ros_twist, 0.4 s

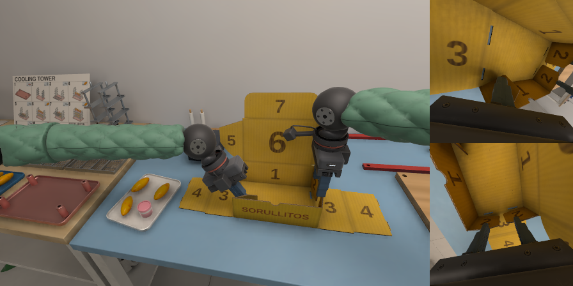R 776 -235 888, 2 0 -100, 100 7 2, 53. L 724 -54 840, -2 -55 -84, 10 -83 55, 0. Camera 304 -144 1310, 78 30 -55, 30 -95 -9

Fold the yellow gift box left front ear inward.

right_twist: {linear: {x: 0.000, y: -0.002, z: 0.000}, angular: {x: 0.00, y: 0.00, z: 0.00}}
right_gripper: {position: 0.055}
left_twist: {linear: {x: 0.024, y: 0.043, z: 0.010}, angular: {x: -0.07, y: -0.03, z: 0.00}}
left_gripper: {position: 0.000}
